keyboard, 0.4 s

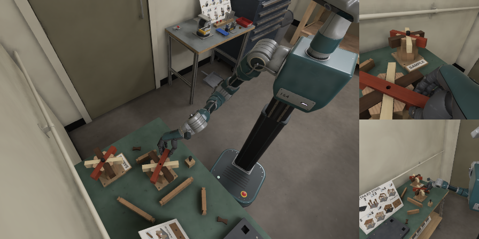R -44 850 451, -20 86 -47, -95 -5 30, 18, tips 15 29 124, 20 62 126, 4 61 125, -12 60 121, -28 58 109. Camera 978, 2 79 61, 100 -3 0

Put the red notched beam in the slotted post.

> f6 x15 middle 0 1 1 ring -1 1 0
